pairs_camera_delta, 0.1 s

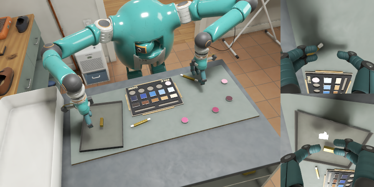R -226 120 994, 10 67 74, -37 -66 65, 27, tips 0 -23 129, 12 21 130, -12 22 130. L 298 -77 1152, 10 66 74, 23 71 -67, 43, tips 0 31 129, 12 -29 130, -12 -30 130. Base. Camera 877, -10 -67 -74

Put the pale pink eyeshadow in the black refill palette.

R: position x=+0 y=+0 z=+0 rotation rx=+0.0 ry=+0.0 rz=+0.1 thumb thumb_x=+0 thumb_y=+1 thumb_z=+0 index index_x=+0 index_y=-1 index_z=+0 middle middle_x=+0 middle_y=+0 middle_z=+0 | L: position x=+60 y=-2 z=-5 rotation rx=-1.9 ry=-12.2 rz=-13.5 grip=+1 thumb thumb_x=+0 thumb_y=+1 thumb_z=+0 index index_x=+0 index_y=-1 index_z=+0 middle middle_x=+0 middle_y=-1 middle_z=+0 | base forward=+0 left=+0 turn_left=+0.0
